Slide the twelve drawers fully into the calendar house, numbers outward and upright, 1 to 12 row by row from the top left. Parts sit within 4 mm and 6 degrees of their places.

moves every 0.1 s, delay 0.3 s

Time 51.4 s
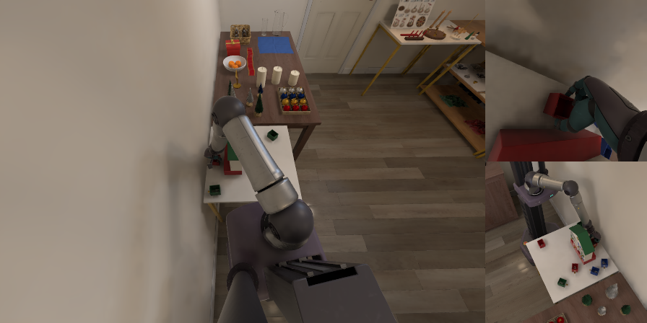C560 R456725381529594517409522534036t515511625i515580625m507544574r490540566l479539559e489588340

Rt501518498i502484497
R501498500m500500497r500500497l501500497
R501490499t501519497i502481496m500500497r500500497
R501481496m500500497r500500497l501500498
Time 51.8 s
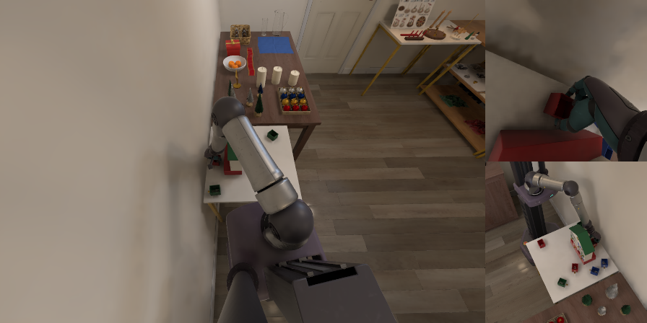C560 R456726381529594517409522534033t515513625i515577626m507544573r490540565l479539559e489589340

R502475484500502501500m500500497r500500497l500500498
R503474469500504502500m500500497r500500497l500500498
R504476455500507503500
R506478446500509504500m500500497r500501498l500501498
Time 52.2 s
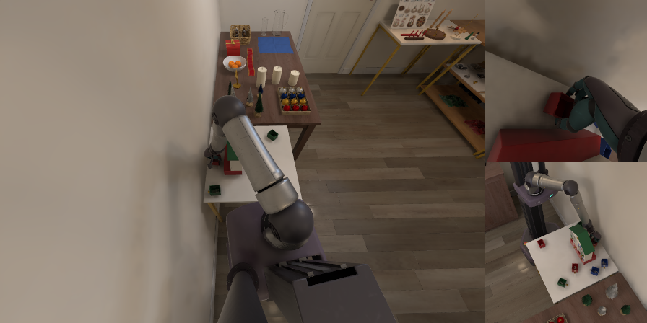C560 R456725381529594517409522534031t515514624i515576625m507544569r490540562l479539556e489587339

R509481442501510504500
R513485442501510504500
R516488447501510503500m500501498r499501499l500501499e469486456
R519491454501509502500
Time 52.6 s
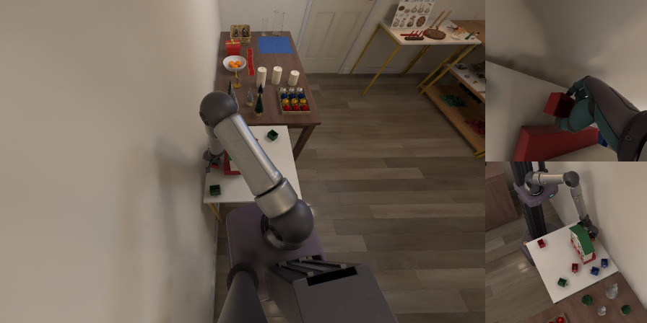C560 R456716369527595515410520539031t515514624i515576625m507544566r491540558l479540553e482577330

R524493460502509502500
R530494464502510502500r500501499l500501499
R539496467502511502500
R548498470503513502500
